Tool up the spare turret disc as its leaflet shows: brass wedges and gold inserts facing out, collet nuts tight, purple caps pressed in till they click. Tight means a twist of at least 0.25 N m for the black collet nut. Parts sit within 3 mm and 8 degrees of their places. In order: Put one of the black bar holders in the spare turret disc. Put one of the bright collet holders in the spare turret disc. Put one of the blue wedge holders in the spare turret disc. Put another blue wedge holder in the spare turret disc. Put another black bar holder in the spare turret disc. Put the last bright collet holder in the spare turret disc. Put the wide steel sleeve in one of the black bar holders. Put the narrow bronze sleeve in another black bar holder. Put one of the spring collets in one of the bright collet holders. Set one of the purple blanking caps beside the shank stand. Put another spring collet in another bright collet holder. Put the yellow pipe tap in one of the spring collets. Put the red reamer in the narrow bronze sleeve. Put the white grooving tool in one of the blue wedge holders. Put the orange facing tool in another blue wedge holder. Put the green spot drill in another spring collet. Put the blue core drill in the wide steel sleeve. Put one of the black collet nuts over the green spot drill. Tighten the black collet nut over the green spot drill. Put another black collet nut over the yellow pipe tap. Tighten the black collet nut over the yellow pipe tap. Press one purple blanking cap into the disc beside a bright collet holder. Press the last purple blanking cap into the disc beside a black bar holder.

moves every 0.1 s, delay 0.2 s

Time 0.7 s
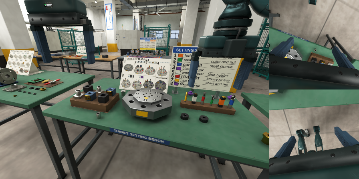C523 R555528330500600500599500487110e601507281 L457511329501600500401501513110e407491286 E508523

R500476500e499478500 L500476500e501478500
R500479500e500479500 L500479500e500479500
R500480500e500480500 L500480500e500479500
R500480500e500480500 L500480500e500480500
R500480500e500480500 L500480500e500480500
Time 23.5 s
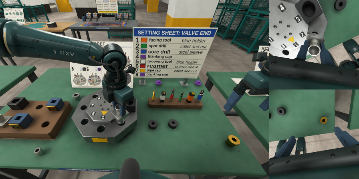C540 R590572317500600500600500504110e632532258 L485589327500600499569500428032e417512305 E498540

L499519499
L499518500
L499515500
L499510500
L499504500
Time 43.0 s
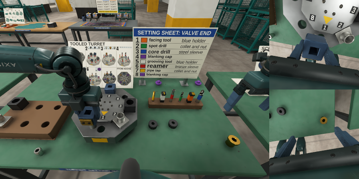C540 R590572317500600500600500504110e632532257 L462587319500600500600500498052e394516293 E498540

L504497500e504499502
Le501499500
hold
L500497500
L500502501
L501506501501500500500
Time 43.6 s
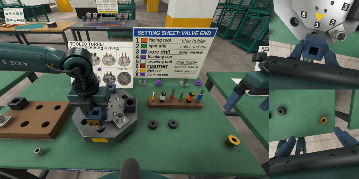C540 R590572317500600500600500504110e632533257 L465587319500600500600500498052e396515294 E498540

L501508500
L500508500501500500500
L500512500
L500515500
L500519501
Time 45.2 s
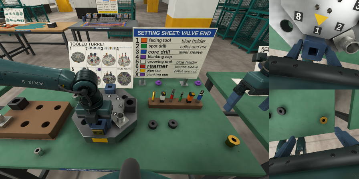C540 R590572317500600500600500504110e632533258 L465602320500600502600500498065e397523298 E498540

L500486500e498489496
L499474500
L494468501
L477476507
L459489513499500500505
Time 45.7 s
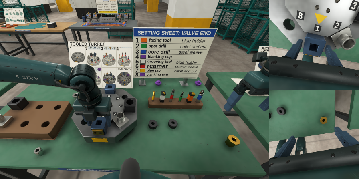C540 R590572317500600500600500504110e632533258 L465594319501600502600499498065e396518295 E498540

L446498517
L442502518
L441504519e474510471
L441504519e479507473
L440503519
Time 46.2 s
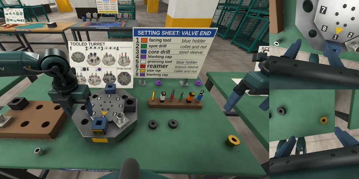C540 R590572317500600500600500504110e632533258 L441590327501600501600499499070e380522280 E498540

L440504519
L440504519
L441504519
L441503519
L441503519
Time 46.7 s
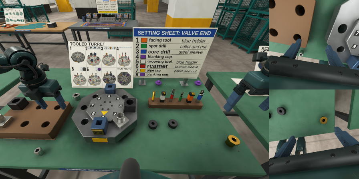C540 R590572317500600500600500504110e632533258 L409592337501600501600499499070e373527270 E498540

L441503519e501501503
L441503520
L441503520500500501500
L442504520
L447503519
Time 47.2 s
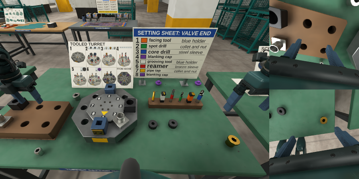C540 R590572317500600500600500504110e632533258 L377594346501600500600499499070e374530273 E498540

L453503517
L466502513
L480501509
L491500505
hold
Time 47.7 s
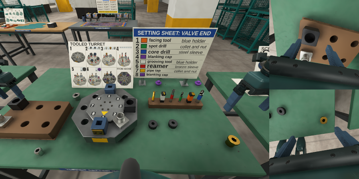C540 R590572317500600500600500504110e632533258 L353596353500600500600500499070e382534285 E498540

hold
hold
L500510501
L500520500
L500527500
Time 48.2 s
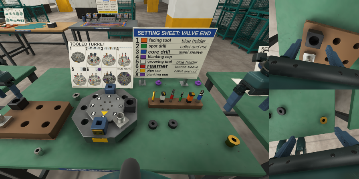C540 R590572317500600500600500504110e632533258 L351596354500600500600500499070e382535286 E498540

L500526500
L500521500
L500515500
L500508500
hold
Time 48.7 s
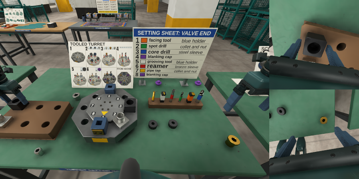C540 R590572317500600500600500504110e632533258 L351608354500600500600500499070e383540287 E498540

hold
L500499500500500500460
L500499500500500500460
L500500500500500500460
L500500500500500500460
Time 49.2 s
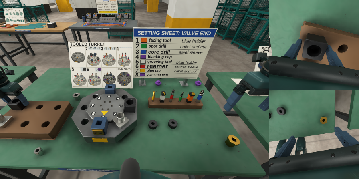C540 R590572317500600500600500504110e632533258 L351609354500600500600500499059e383541287 E498540

L500500500500500500460
L500500500500500500490
L500500500500500500490
L500500500500500500490
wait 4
L500495500
L500489500
L500477500
L501466500
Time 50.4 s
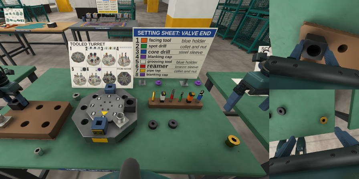C540 R590572317500600500600500504110e633533257 L351609353500600500600500499052e383540287 E498540

L502459500
L507462501500498500500
L526472503500494500500e496481492
L546484506500489500500e496482491
L559490507500486500500
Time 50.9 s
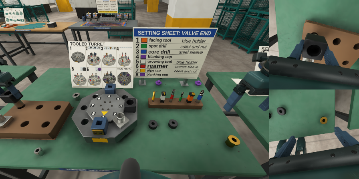C540 R590572317500600500600500504110e633533257 L353594354500600500600500501052e382532284 E498540

L563492508500485500500
L565492508500485499500
L565492508500485499500
L564492508500485500500
L564492508500485500500
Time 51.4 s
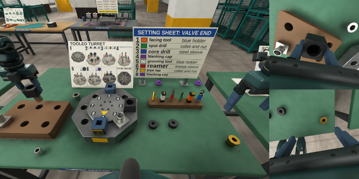C540 R590572317500600500600500504110e632532257 L385590358500600500596500526052e383526285 E498540

L564493508500485500500e521489519
L564493508501485500500e524489521
L564493508501485500500e527491522
L563492508500485500500e531493523
L560493507500486500500e532493521
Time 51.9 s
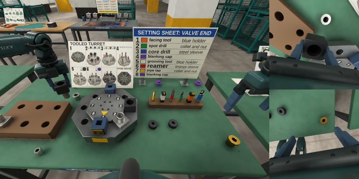C540 R590572317500600500600500504110e632532257 L418588363500600500586500551052e394522295 E498540

L553493506500487500500e531495519
L538495504500491500500e523498513
L523495503500494499500e515497507
L510496501
L503495500501499500500
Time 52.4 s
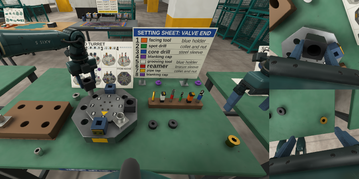C540 R590572317500600500600500504110e632533257 L444587367500600499573501569052e408520303 E498540

L500496499
hold
hold
hold
L500502500
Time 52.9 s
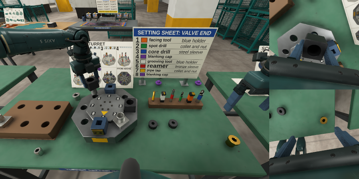C540 R590572317500600500600500504110e632532257 L446586367500600500572500570052e408519303 E498540

L499507500
L499509500
L500509500
L500512499
L500515499
L500519500
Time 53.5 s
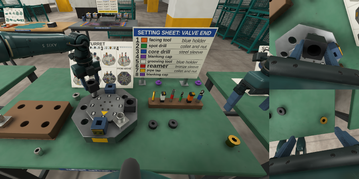C540 R590572317500600500600500504110e632532257 L446592367500600500572500570052e408522304 E498540

L500518500
L500514500
L500509500
hold
hold
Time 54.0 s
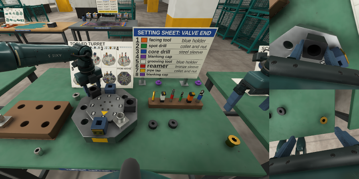C540 R590572317500600500600500504110e632532257 L446602367500600500572500570052e408527305 E498540

hold
L500501500500501500514
L500500500500501500513
hold
L500499500
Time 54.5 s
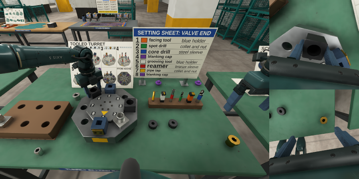C540 R590572317500600500600500504110e632532258 L446602368500600501572499569061e408527306 E498540

L500494499
L500487499
L499476499
L495469498
L479475492
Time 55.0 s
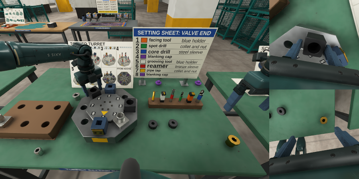C540 R590572317500600500600500504110e632533258 L446596367500600500572500569065e408524305 E498540

L461488485499500500485
L449498480
L445502478e462498470
L443504478
L443503478
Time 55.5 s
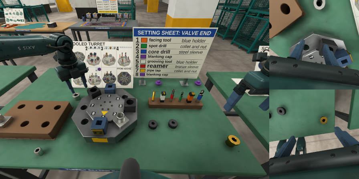C540 R590572317500600500600500504110e632533258 L426590359500600500572500569050e393521294 E498540

L443504478
L443503478
L443504478
L443504478
L443503478e482508468
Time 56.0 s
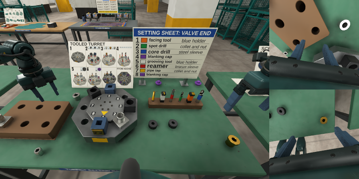C540 R590572317500600500600500504110e632533258 L396592347500600500572500569050e377525276 E498540

L443503478e485507470
L444503478e488508474
L445504478e490511476
L449503480e492512480
L454503482
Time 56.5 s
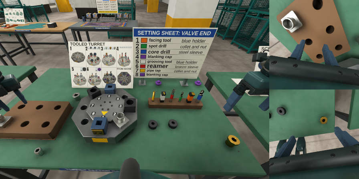C540 R590572317500600500600500504110e632532258 L366594335500600500572500569050e369530261 E498540

L467502488
L480501492
L491500497
hold
hold
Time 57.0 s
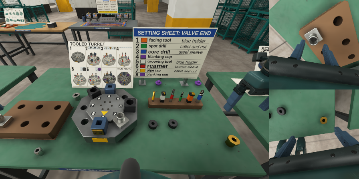C540 R590572317500600500600500504110e632533258 L351595329500600499572500569050e368533257 E498540

hold
L501509500
L502519499
L502526499
L501526500501499500500
L500520500
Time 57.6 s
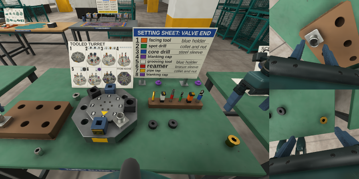C540 R590572317500600500600500504110e632533258 L351600329500600499572501569050e368534257 E498540

L500514500
hold
L500502500
hold
L500500500500500500460
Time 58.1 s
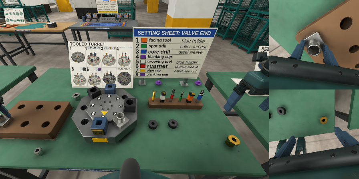C540 R590572317500600500600500504110e632533258 L351608329500600500572500570050e368536258 E498540

L500500500500500500460
L500500500500500500460
L500500500500500500460
hold
hold
hold
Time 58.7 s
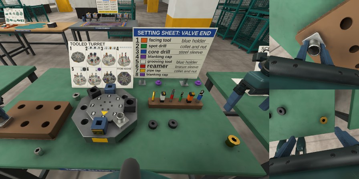C540 R590572317500600500600500504110e632533258 L351608329500600500572500570032e368536258 E498540

hold
L500495500
L500489500
L500478501
L501470500
L501464500
L504464501
L519473504
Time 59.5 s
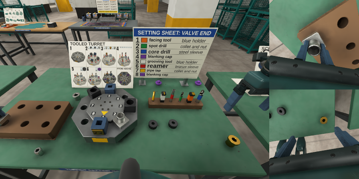C540 R590572317500600500600500504110e632532258 L351599329500600500572500570032e367534256 E498540

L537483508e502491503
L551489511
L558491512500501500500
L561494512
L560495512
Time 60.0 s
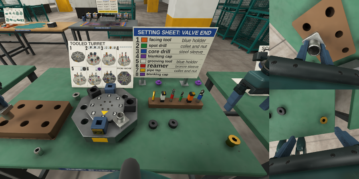C540 R590571317500600500600500504110e632532258 L368589333500600500572500570032e369530258 E498540

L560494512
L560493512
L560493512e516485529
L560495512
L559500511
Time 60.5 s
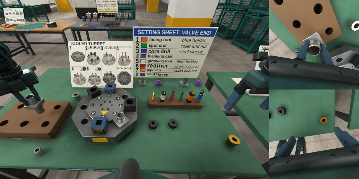C540 R590571317500600500600500504110e632532258 L399586340500600501572500569029e374524271 E498540

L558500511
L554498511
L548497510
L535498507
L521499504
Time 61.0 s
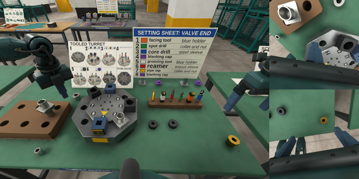C540 R590572317500600500600500504110e632533258 L429585346500600500572500569000e387520288 E498540

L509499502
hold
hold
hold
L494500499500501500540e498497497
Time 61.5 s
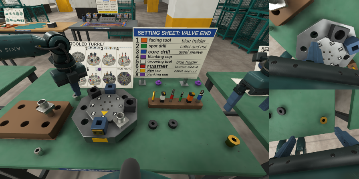C540 R590572317500600500600500504110e632533258 L437585348500600500572500569000e390520291 E498540

L485500497500501500540
L471499495500501500540
L459498493500501500538
L449498491500502500500
L444498490
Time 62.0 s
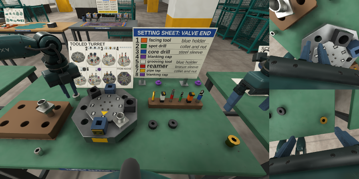C540 R590572317500600500600500504110e632533258 L426584346500600500573500568030e384521284 E498540

L447498491500502500500
L454499492500502500500
L466499494e491501484
L479499496500501501500e495499490
L491499499
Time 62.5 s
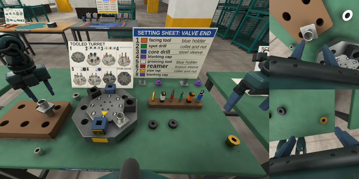C540 R590572317500600500600500504110e632533258 L401584341501600500575499566050e374524271 E498540

L497500500
hold
hold
L500510500499500500500
L500520500
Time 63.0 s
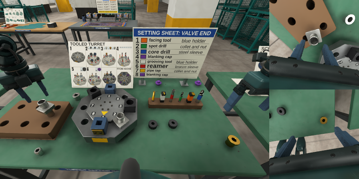C540 R590572317500600500600500504110e632533258 L399584341500600501576500565050e374524270 E498540

L500526500
L500525500
L500520500
L500513500
L500506500
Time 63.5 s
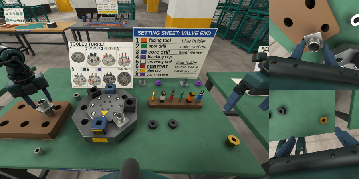C540 R590572317500600500600500504110e632533258 L399595340500600499576500565050e374528271 E498540

hold
hold
L500500500500500500460
L500500500500500500460
L500500500500500500460
L500500500500500500461
